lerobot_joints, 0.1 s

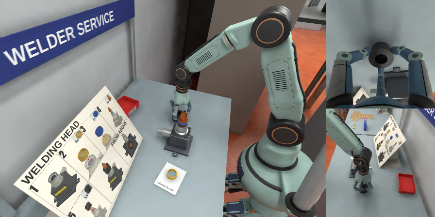R joints 13 13 115 3 41 -158, 393 -94 38, 1 -1 -100, -80 60 -1, 51, tips 0 -32 146, 29 17 146, -30 18 146. Torso joints 198. Base. Camera 281 631 667, 20 -75 -64, -95 -30 6
{"j1.pos": 12.8, "j2.pos": 12.7, "j3.pos": 115.4, "j4.pos": 3.1, "j5.pos": 41.3, "j6.pos": -158.0, "grip.pos": 36, "thumb_x.pos": 0.0, "thumb_y.pos": -31.9, "thumb_z.pos": 145.9, "index_x.pos": 29.1, "index_y.pos": 17.3, "index_z.pos": 146.4, "middle_x.pos": -29.6, "middle_y.pos": 18.3, "middle_z.pos": 146.5, "t1.pos": 198.1, "forward.pos": 0.0, "left.pos": 0.0, "turn_left.pos": 0.0}

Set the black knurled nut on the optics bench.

{"j1.pos": 12.8, "j2.pos": 13.2, "j3.pos": 115.7, "j4.pos": 3.2, "j5.pos": 40.6, "j6.pos": -158.1, "grip.pos": 26, "thumb_x.pos": 0.0, "thumb_y.pos": -27.9, "thumb_z.pos": 144.9, "index_x.pos": 22.1, "index_y.pos": 14.3, "index_z.pos": 144.4, "middle_x.pos": -22.5, "middle_y.pos": 15.3, "middle_z.pos": 144.5, "t1.pos": 198.1, "forward.pos": 0.0, "left.pos": 0.0, "turn_left.pos": 0.0}
